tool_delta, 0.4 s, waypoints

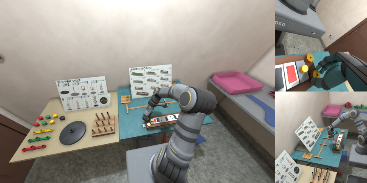R 73 625 362, 0 100 0, -76 0 -65, 21, tips 14 23 104, 21 56 106, 5 56 105. Base. Head -10 44. Camera 695, 0 69 72, 100 0 0

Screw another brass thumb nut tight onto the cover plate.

R500499504500501399504t499500500i499501500m500501500 B500500500
